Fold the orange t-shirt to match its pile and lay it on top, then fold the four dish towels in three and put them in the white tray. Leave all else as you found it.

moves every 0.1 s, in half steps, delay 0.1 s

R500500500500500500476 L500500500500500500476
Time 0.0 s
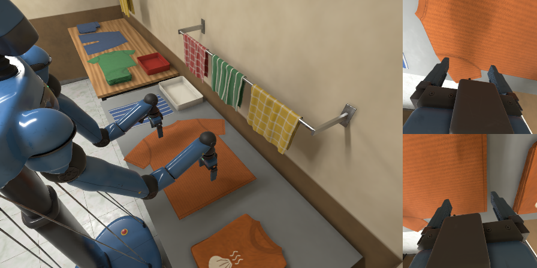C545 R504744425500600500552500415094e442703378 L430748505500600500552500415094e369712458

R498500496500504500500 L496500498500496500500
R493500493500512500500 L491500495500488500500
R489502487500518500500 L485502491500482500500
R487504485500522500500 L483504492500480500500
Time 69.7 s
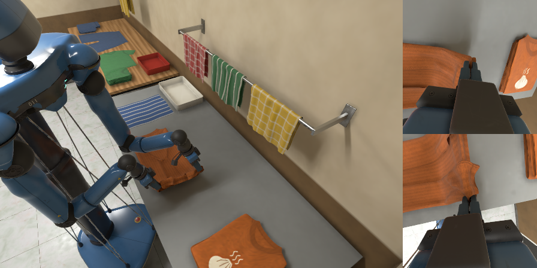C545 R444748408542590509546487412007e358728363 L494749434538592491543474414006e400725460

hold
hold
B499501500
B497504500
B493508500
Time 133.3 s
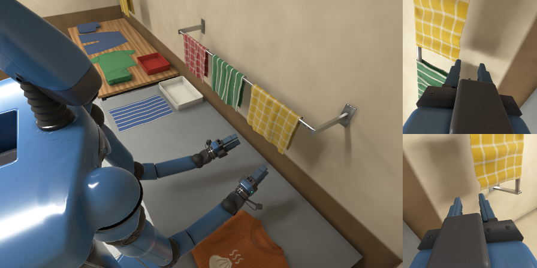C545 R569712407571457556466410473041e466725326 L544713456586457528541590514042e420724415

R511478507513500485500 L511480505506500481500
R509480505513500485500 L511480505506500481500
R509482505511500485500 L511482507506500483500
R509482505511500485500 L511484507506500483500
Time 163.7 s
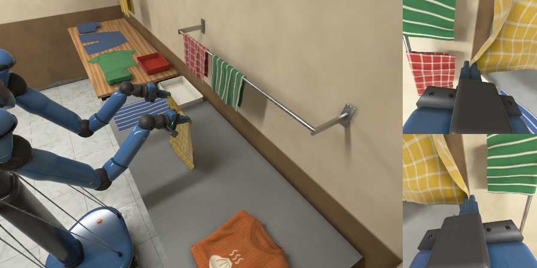C545 R481694471571541557532409525002e387715397 L454691520586541532462591486006e343714478

hold
L500500498
hold
hold
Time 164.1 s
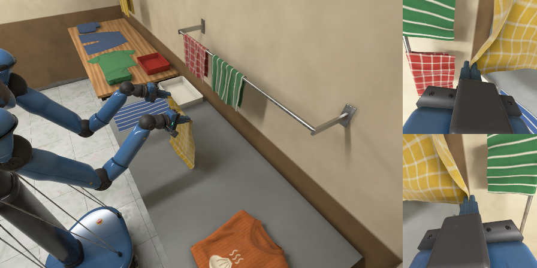C545 R481694471571541557532409525002e387715397 L454692519586541532462591486006e343714478

L498500500
hold
hold
hold
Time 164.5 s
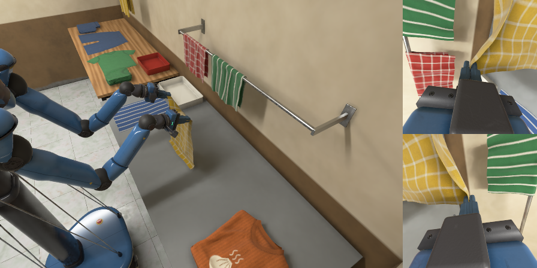C545 R481694471571541557532409525002e387715397 L454692520586541532462591486006e342714478

hold
hold
hold
hold
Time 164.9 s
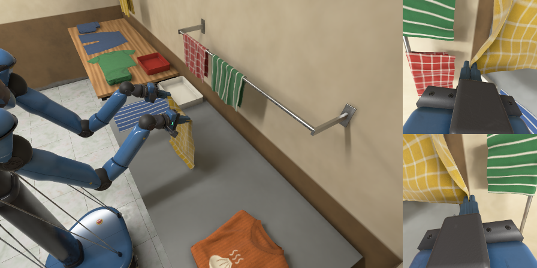C545 R481694471571541557532409525002e387715397 L454692520586541532462591486006e342714478

hold
hold
R506506503 L506506503
R515514509 L515514509
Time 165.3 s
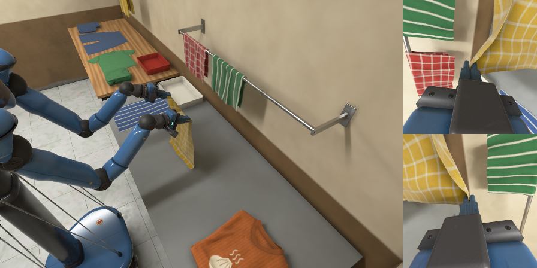C545 R482694472571541557532409525002e387714397 L455692520586541532462591486006e343714478

R519520512 L519518512
R521522512 L521522512500498500500
R523522512 L523524514
R525524514500502498500 L523526514
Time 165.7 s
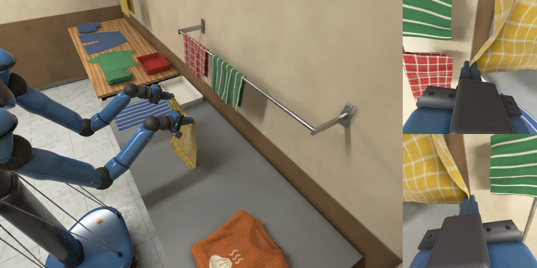C545 R486699474571541557532409525002e389713398 L460697523585541532462591486006e344712479

R525528514 L523528514
R523530514 L525530514
R525532514 L525532514500498500500
R526534516 L525534514
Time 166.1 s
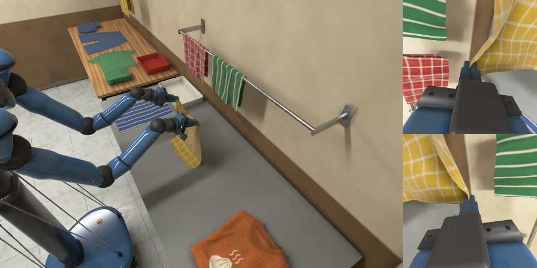C545 R492706478572540557532408525002e391712399 L465704526585541533462591485006e346711480

R525534514 L525534514
R525534514500502500500 L524534516
R525534514 L523536514
R523536514 L523536514
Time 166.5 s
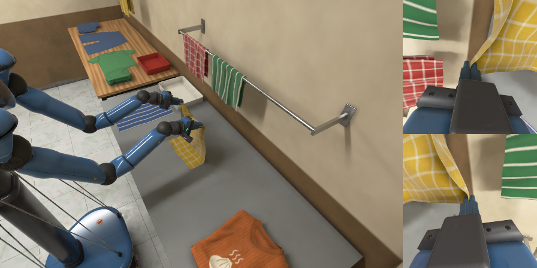C545 R498714481572540556532408524002e394709401 L471712529585541533462591485006e349709482

R521534512 L521534514
R521532510 L519534512500498500500
R519532508 L519532510
R517530508498502500500 L519528508
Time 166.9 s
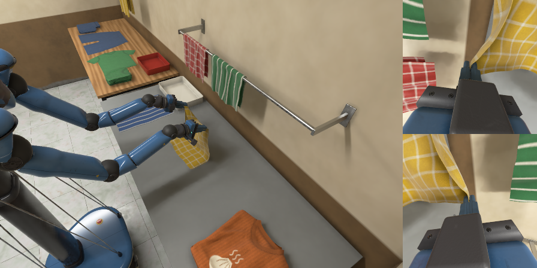C545 R503722484572540556532408524002e397706403 L476720532585540534462591485006e352706483

R515528509 L515526509
R513522509 L511522509
R506512503 L507514505
R502504500
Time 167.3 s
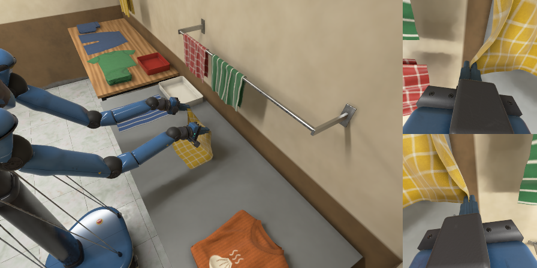C545 R506727485573541555532409525002e399704405 L479725534585540534462591485006e355703484

hold
hold
hold
hold
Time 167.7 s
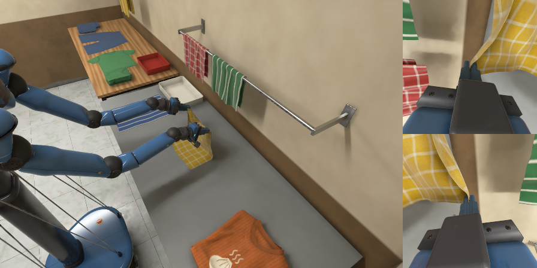C545 R506727485573541555532409525002e400703405 L479725534585540534462591485006e355703484

hold
hold
hold
hold
hold
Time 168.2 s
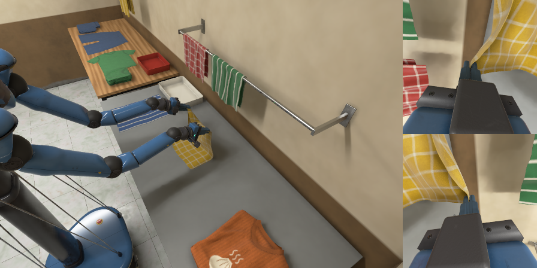C545 R506727485573541555532409525002e400703405 L479725534585541534462591485006e355703484

hold
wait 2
R492506497 L492508497
R485516491500500502500 L483516494
R481520488 L477520492
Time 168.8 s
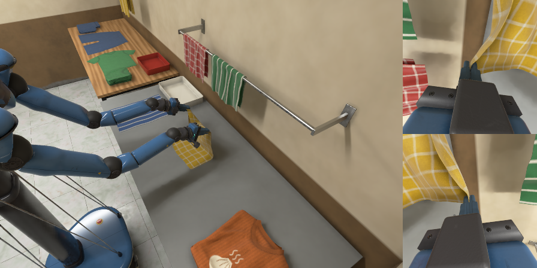C545 R505729485573541555533409525002e398705404 L477727533585541534462591485006e353705484

R481520488498498502500 L477522490498500502500
R479524488 L475524490
R479526488498500502500 L475526490500500502500
R477526488 L475526490500500502500
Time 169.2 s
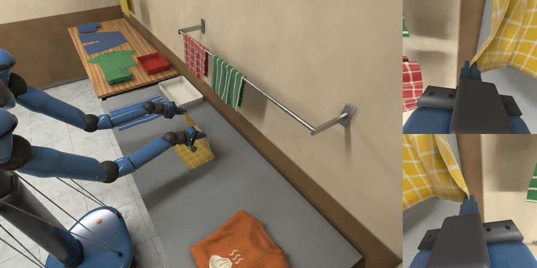C545 R500734482572543555534410526002e394709401 L472733531584542534461591484006e348709482

R475526486498500502500 L475526488498500502500
R474528484 L471528487498500502500
R474528484498500502500 L471530487498500504500
R474530484 L471530487
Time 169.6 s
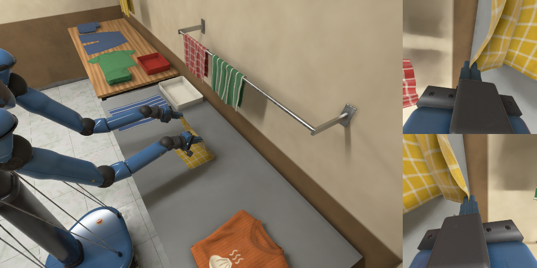C545 R495741479571544555535410527002e390713398 L466739529583544533459590483006e343713479

R474528482498498502500 L470532485
R472530483498498502500 L470532485498500502500
R472532483498500504500 L470530485498500504500
R472530483 L468530483
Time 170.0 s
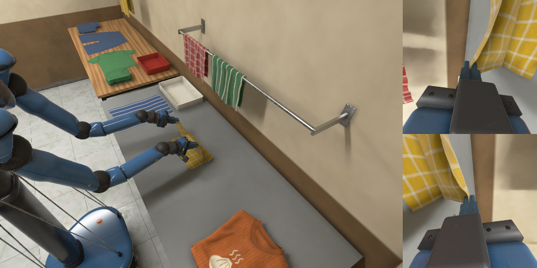C545 R489747475570546555537411528002e384717394 L459746525582546533457589483006e336717477

R472530483498500502500 L468532483500502504500
R470532483496498502500 L468532483
R470530483 L468532483498500502500
R472530481498500502500 L470532483498500502500
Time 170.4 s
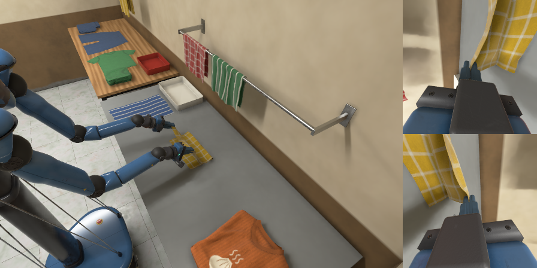C545 R482754471569548554538412530002e379720390 L452753521582548532455588483006e329721474

R472532481498500504500 L470532483498502504500
R470530483 L468532481
R470528483498500502500 L468530481498500502500
R470528481498500502500 L468530481498500504500
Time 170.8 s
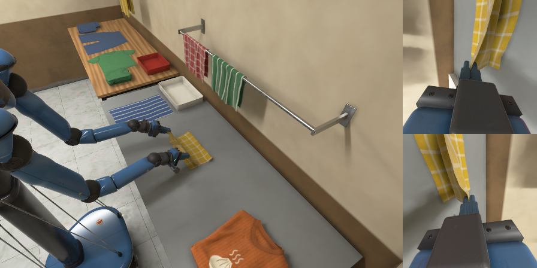C545 R476761467568550554539414531002e374723386 L445761517581550531453587482006e323723471

R470528481498498502500 L468530483
R470528483498498502500 L468528483498502502500
R472528483498500504500 L468528483498502502500
R472526483 L468528483
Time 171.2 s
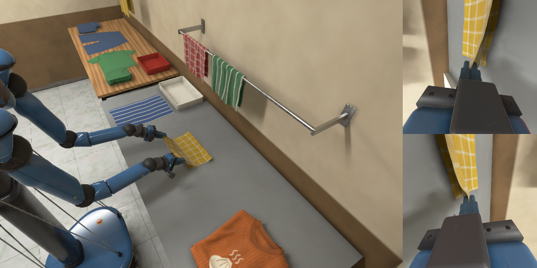C545 R469768463566552554541415532002e368725382 L438767514580552530451585482006e317725468

R472524483498498502500 L470526483500500502500
R472524483 L470524483500502504500
R472522483498500502500 L470522485
R474520484498500502500 L472522485498500502500
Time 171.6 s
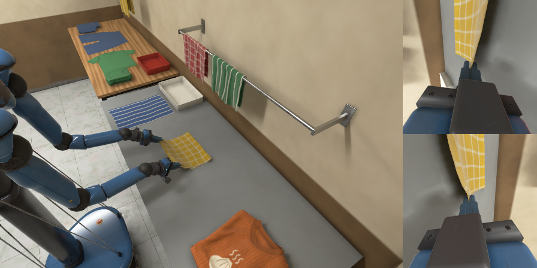C545 R463773459565554554542416534002e364726378 L431773510579554529449584482006e311726466

R474522484498500502500 L474522484498500502500
R477520486498498502500 L477520486
R477518486 L475518486498502502500
R481514488 L477516486
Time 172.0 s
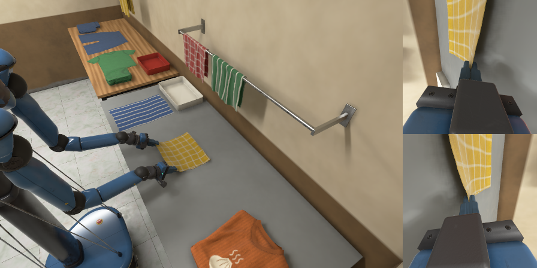C545 R458777456564555554543417535002e360727375 L426777507579555528448584481006e306727464

R481514490498500500500 L481514488
R489508493 L489508493
L496504498500500502500
R500500500
